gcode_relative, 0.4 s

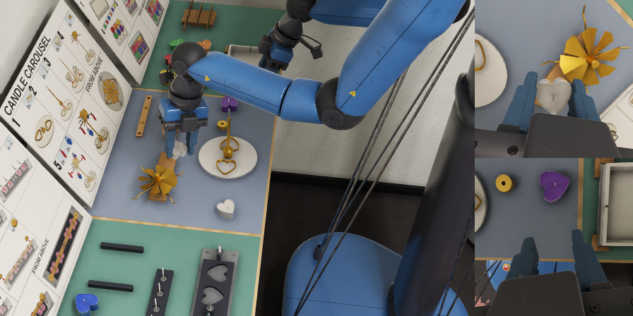R 363 -193 917, 36 8 -93, 17 -98 -2, 40. L 518 91 927, 10 13 -99, 89 44 15, 37. Base. Camera 296 1131 1954, 6 -71 -70, -99 -12 3

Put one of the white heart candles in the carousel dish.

T1 G91 G1 X51.3 Y-65.7 Z28.8 A-0.1 B-0.9 C-14.9 S40.0
T2 G91 G1 X-44.8 Y-103.4 Z-10.9 A3.0 B2.3 C-18.7 S33.9
